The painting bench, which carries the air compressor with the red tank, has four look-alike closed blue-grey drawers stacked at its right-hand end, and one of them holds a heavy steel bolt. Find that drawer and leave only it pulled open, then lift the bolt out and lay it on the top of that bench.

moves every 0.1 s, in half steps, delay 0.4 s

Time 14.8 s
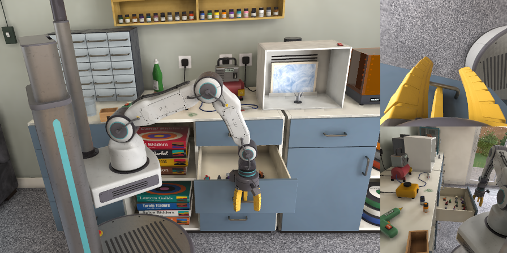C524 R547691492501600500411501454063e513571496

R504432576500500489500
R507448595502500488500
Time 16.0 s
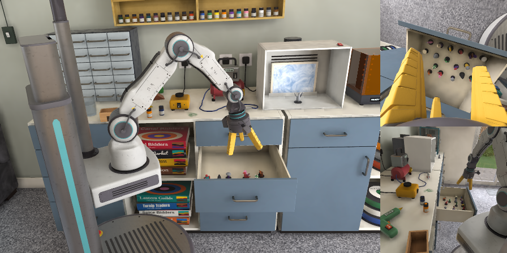C524 R550647528520598504413519454101e491541516

R499508481499500503500
R496516458498500505500
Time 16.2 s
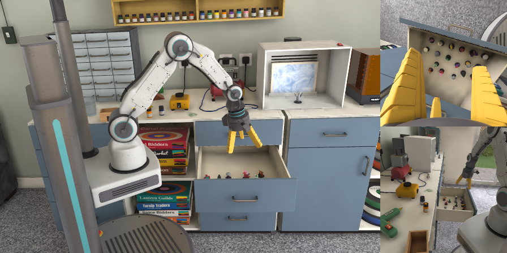C524 R550646529520598504413520455101e490541517

R496526428495500509500
R495534405494500511500
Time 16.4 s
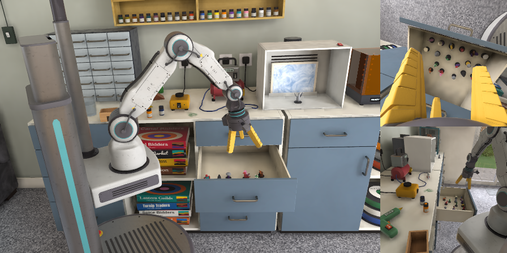C524 R550646529520598504413520455101e490541517

R493538395495500513500
R492540393497502514500
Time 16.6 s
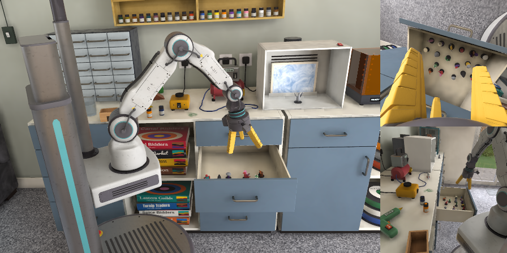C524 R550647528520598504413519455101e491541516

R492544393497502514500
R493548401499500513500
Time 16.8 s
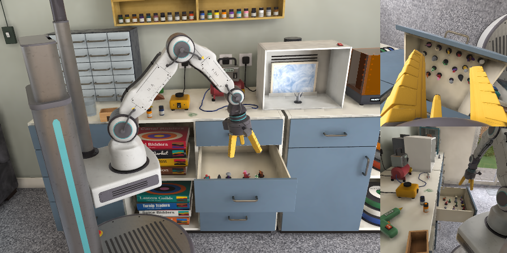C524 R549649521517599502413516454090e493542513

R494558433500500511500
R497568471
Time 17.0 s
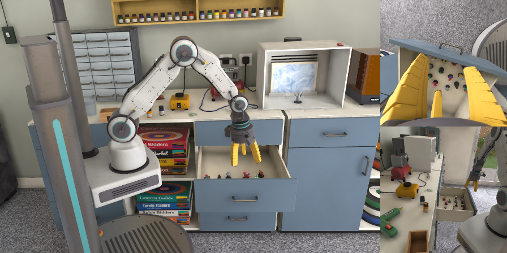C524 R548653510512599500412511454074e496545508

R502580504
R502586521500500500500
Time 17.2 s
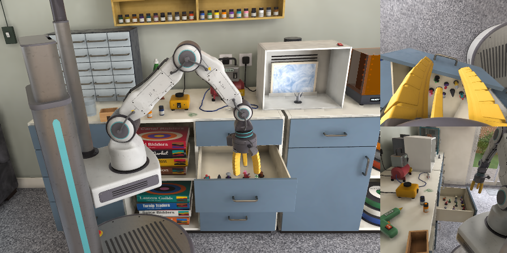C524 R548658498507600500411506455062e499548501

R502586525
R502578521
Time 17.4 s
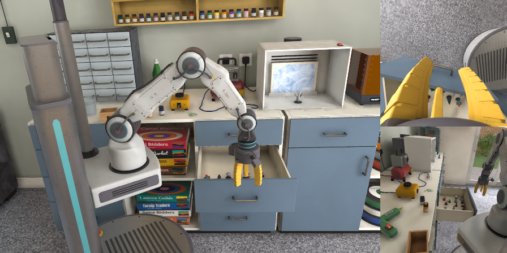C524 R547664490502600500411502454062e503553496

R501566513
R499556509
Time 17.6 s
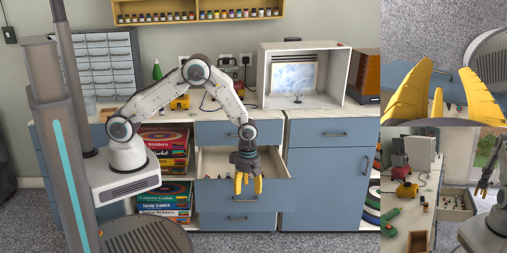C524 R547673490501600500411501455062e507559496

R501540517500500496500
R501524532500500494500
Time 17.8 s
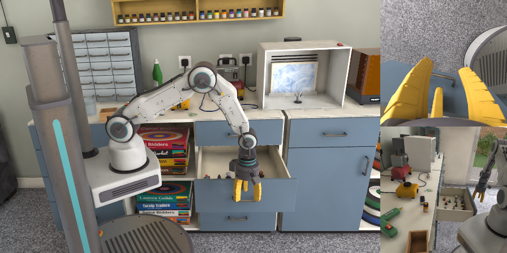C524 R547682493501600500411501455062e511565497

R504512561499500487500
R506506586501500482500
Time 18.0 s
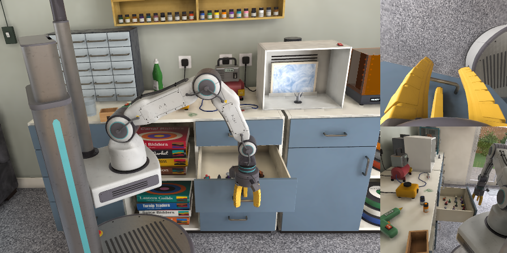C524 R547689494501600500411501455061e514571497

R508502607502498480500
R509500614504498479496
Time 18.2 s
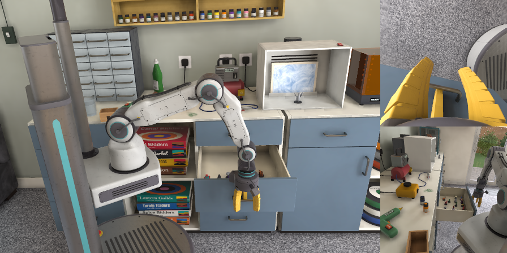C524 R547693494501600500411501455061e515574498

R509500615509498479500
R510500617509498479491
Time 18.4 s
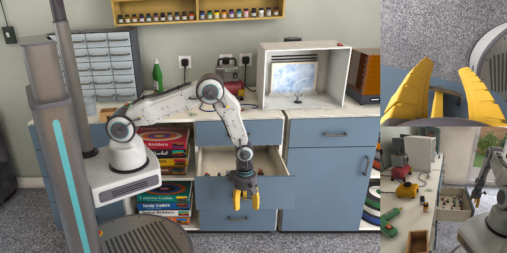C524 R548695501506600500411505455061e516575502

R511500619511496480500
R511502619513496479493
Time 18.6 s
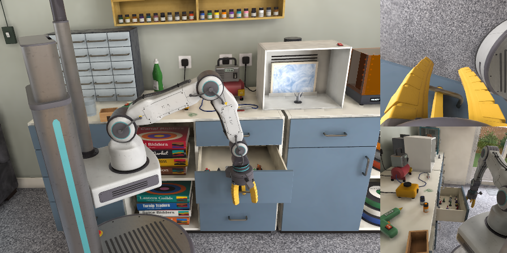C524 R548696509512599500411511455061e515574510

R511502619514494481500
R511500613513494484500
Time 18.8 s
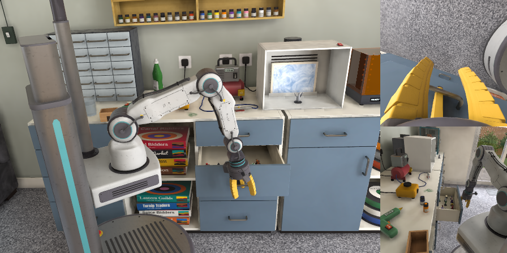C524 R550696523521598503413521455061e514574518

R508498592512496488500
R506498567509496490497
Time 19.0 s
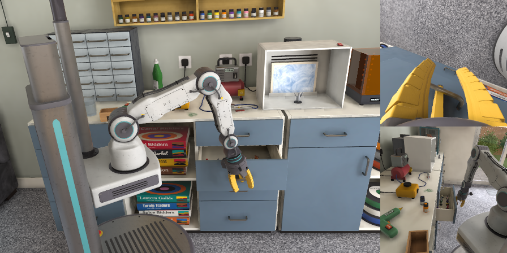C524 R551696536529596508416529454052e513575526

R504498546508496492500
R501498534
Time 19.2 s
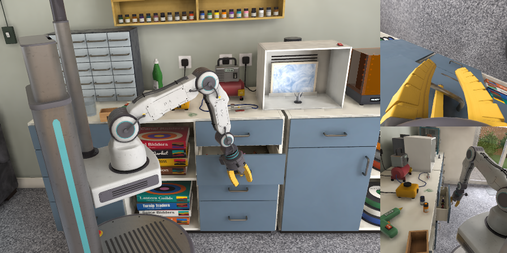C524 R552696548535593513419537455049e512577533

R501498528504500498500
R502498525505498496500
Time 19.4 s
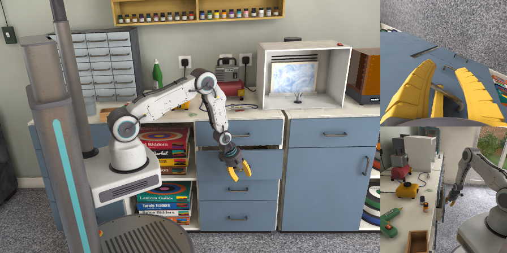C524 R552697556538591517421541455049e510578539

R501498523
R500500520502500499497
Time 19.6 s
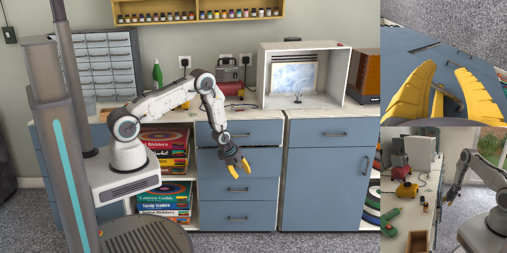C524 R553697563541589520424546455046e509579541

R498500512502500499500
hold
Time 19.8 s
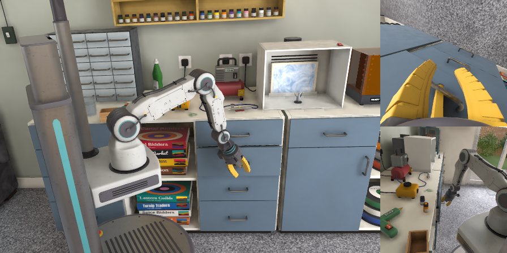C524 R553697566542588522424547455046e509580543

hold
R500500504
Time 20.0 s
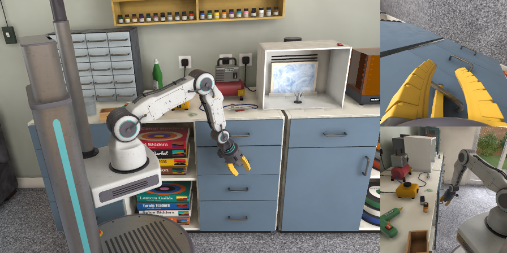C524 R554696569543587523425549455048e508581544

hold
hold
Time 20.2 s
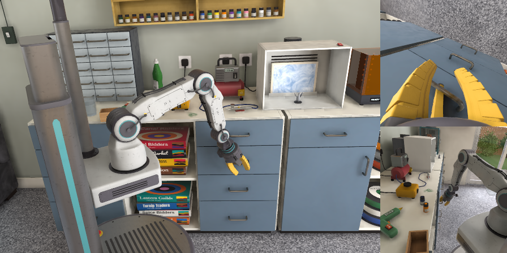C524 R554696569543587524425549456045e508581544

R500480500
R500460494
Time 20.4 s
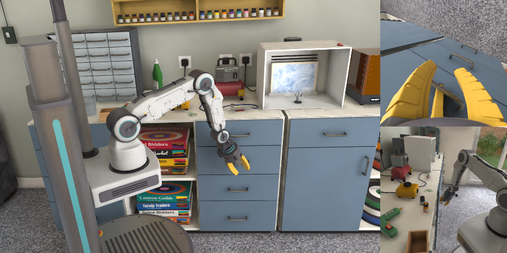C524 R554696569544587524425550456044e508581544

R500448480499500498500
R496458465497502499500
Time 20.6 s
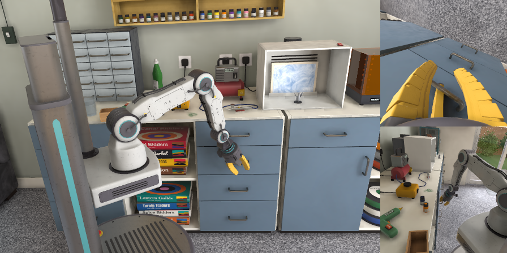C524 R554696570544587524425550456043e508581544

R494494450496502500500
R496530450496502500500
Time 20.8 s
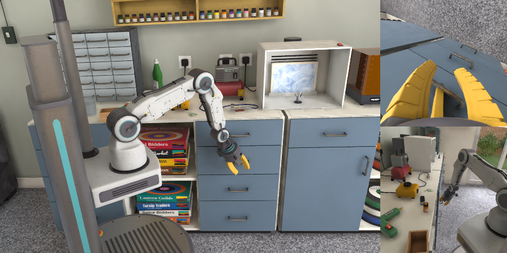C524 R553694569543587524425549455044e508580544

R499572466
R501596487
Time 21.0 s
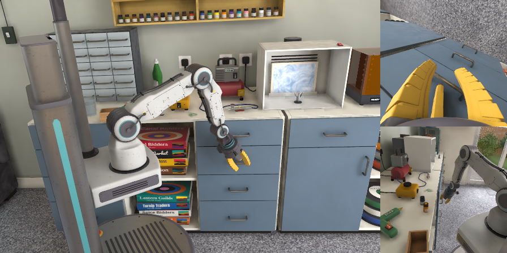C524 R553689567544587523426550455046e506575543

R501608502
R500604511
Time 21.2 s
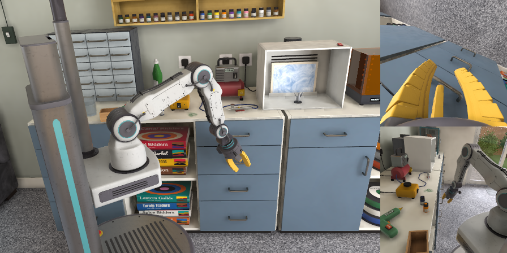C524 R553689562544587521425549455046e507572540

R500592526503498501500
R502580540504498500500
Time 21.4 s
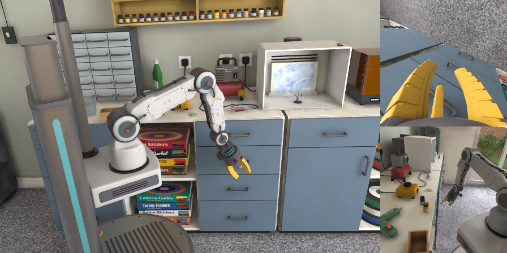C524 R553698559544587520425549455046e510578539

R501568539
R501558528503500501500
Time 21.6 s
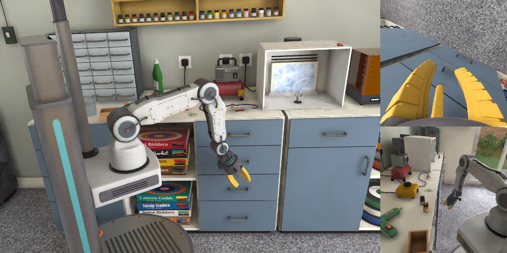C524 R553710560544587521425549455046e512589541

R500550515
R498544505500500500503
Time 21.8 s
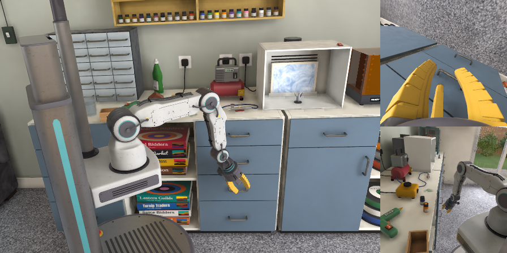C524 R553719563544587522425549455046e513599543

R498536496
R498530486499500503507
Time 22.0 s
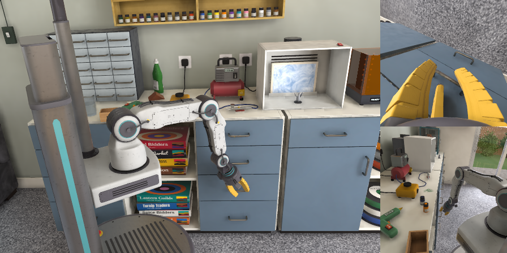C524 R553727567544587523425549455046e512608545

R497520467495502504500
R496508450492504508503
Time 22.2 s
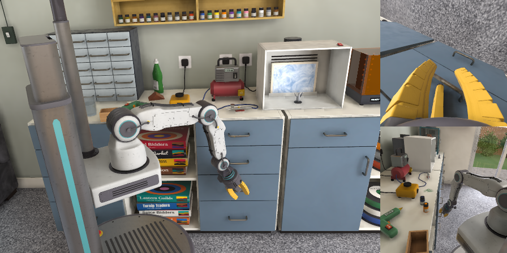C524 R554731568543587523425549456046e511614546

R490504420489506511500
R488502394486506514496
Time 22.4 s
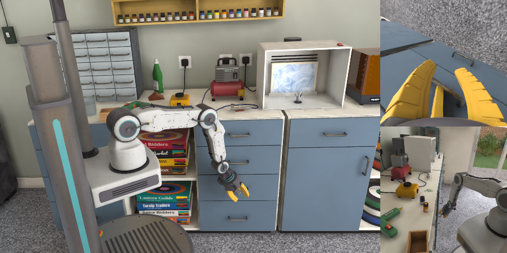C524 R553735568544587523425550456049e511617546

R488502384485506517500
R489500381484506520500
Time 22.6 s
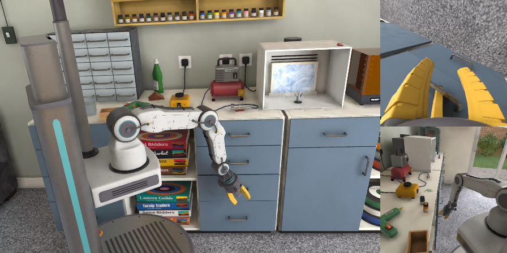C524 R553736566543588522425548455061e511619544

R488500379485504521500
R489500376487504521500
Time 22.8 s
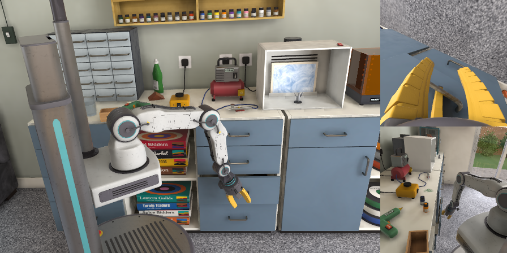C524 R552736557540590517422543455060e513617541

R488500375489504520500
R489498376491502521500
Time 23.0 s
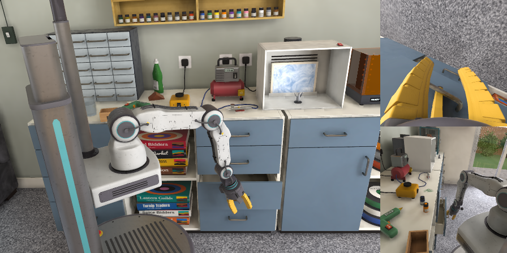C524 R551736546534593512418536455060e516615535

R490498383492502523500
R490500389496502521500
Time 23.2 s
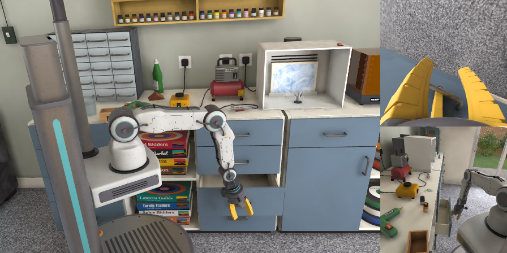C524 R550736534527596507415527454060e518613528

R492500404498502516500
R492500419499502513500
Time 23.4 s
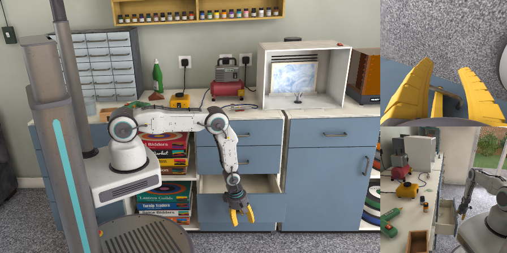C524 R549735522520598503413519454060e520612520

R494498435500500511500
R494494448501500508500
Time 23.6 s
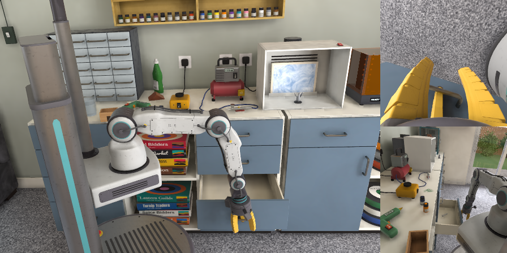C524 R548735510512599500412511454061e521611511

R495470467500500504500
R497442484501500502540
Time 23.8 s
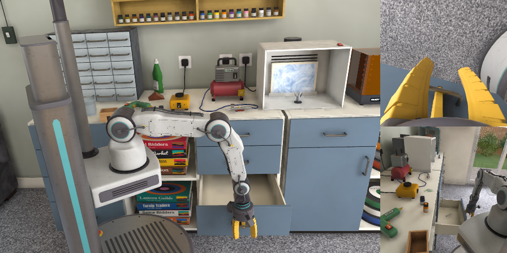C524 R548735501506600500411506454061e522612504

R501410491500500500500
R500394496
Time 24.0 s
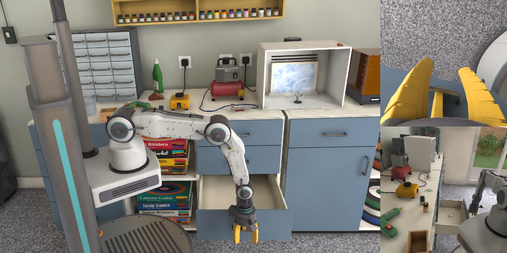C524 R547735495502600500411502454061e521612498

R500390506500500500500
R502396521499500498500
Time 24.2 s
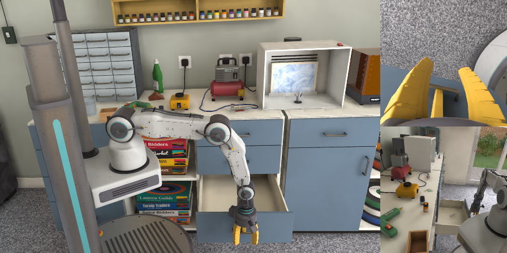C524 R547732492501600500411501454061e521611496

R505412548500500494500
R506428576500500489500
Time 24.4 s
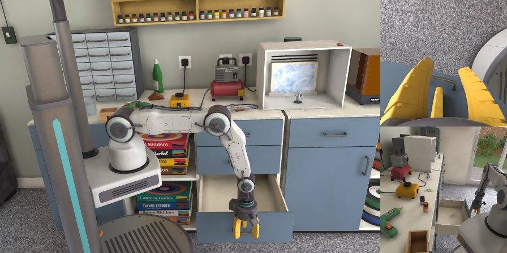C524 R547721491501600500411501454061e521602495

R506444593501500487500
R507454599503500486500
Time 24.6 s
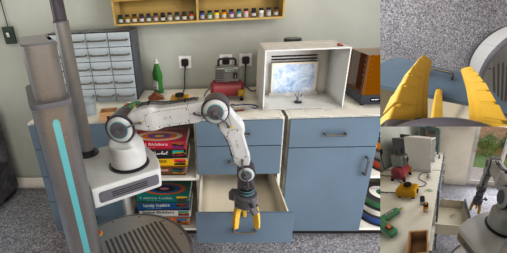C524 R547709492502600500411501454075e520590495

R508458603505500485500
R507460599505498487500
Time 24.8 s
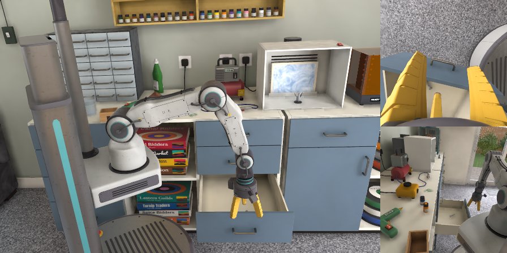C524 R547700498505600500411504454092e518581499

R505468580504498490500
R504478555503500492500
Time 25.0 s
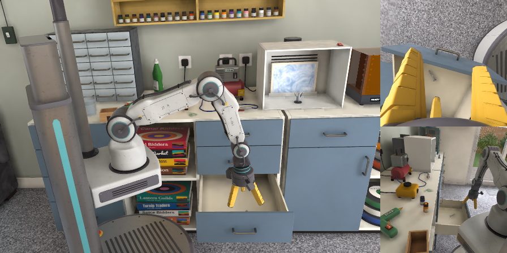C524 R548695509511599500411510454101e516574506

R502490530
hold
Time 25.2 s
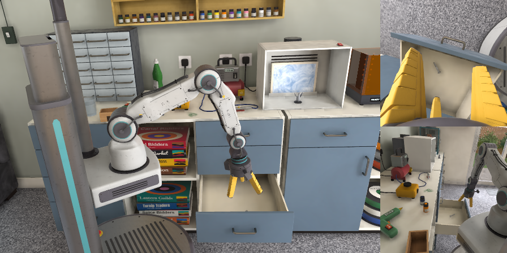C524 R549690519516599502412515454101e513570513

R500500504500500500500
hold
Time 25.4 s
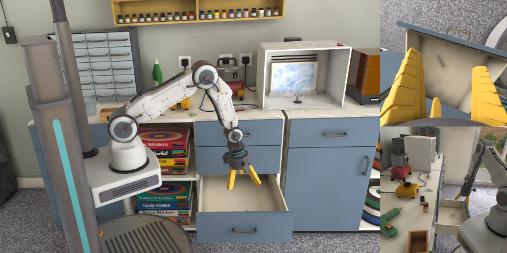C524 R550687527519598504413519454101e511567519

R500500500
hold
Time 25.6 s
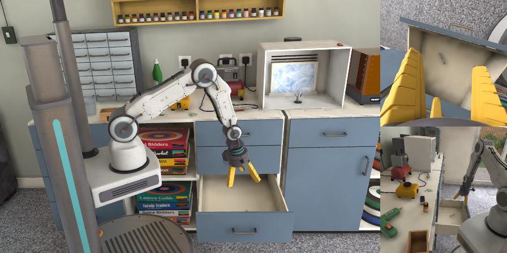C524 R550686529520598504413520455101e510566521

hold
R501500497
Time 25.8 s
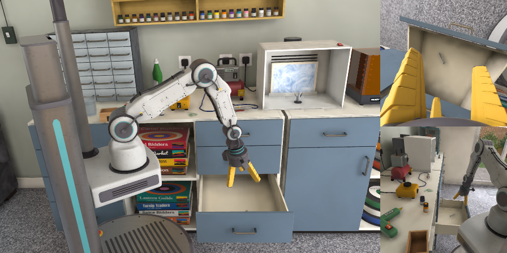C524 R550686529520598504413520455101e510566521

hold
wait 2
R500504500
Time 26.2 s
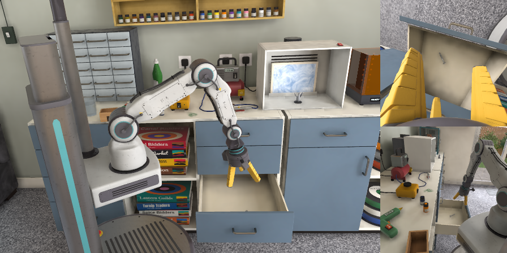C524 R550686529520598504413520455101e510566521

R500516500e500516500
R500534500e500534500
R498548501e502546499
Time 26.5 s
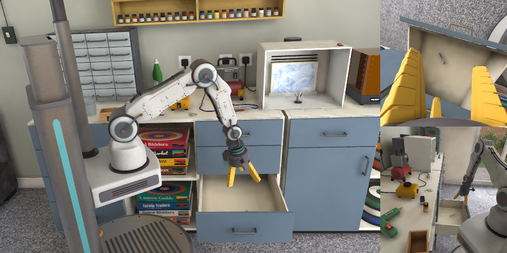C524 R550686529520598504413520455101e510566521

R500550500e503548501
R500546500e502546499
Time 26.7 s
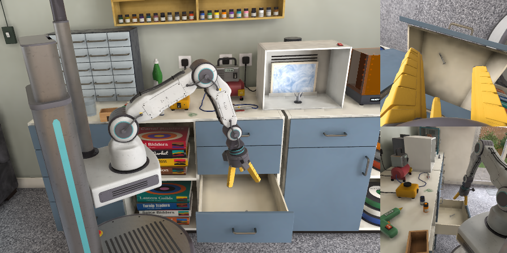C524 R550687529520598504413520455101e510566521

R500542500e500542500
R500536500e497538499
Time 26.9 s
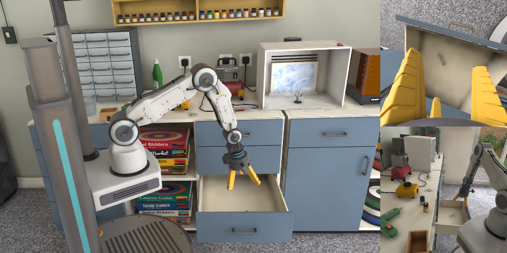C524 R550692529520598504413520455101e511570521

R500524500e495528498
hold
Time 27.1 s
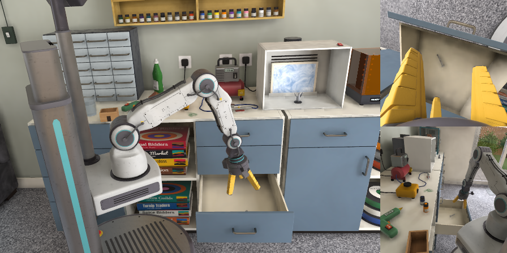C524 R550697529520598504413520455101e511575521

R499500498
hold
